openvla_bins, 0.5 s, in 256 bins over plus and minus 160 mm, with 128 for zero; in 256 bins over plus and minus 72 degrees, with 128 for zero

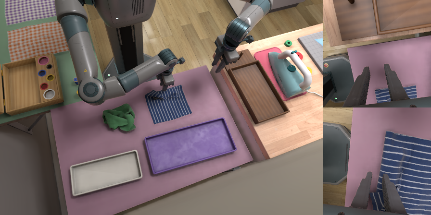R 10 -117 1099, -5 36 93, 33 89 -32, 24. L 278 -206 1006, -6 36 93, 33 89 -32, 34. Base. Camera 1019, 6 -36 -93

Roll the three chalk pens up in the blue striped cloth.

137 156 124 128 128 128 47 128 128 128 128 128 128 67 128 128 128
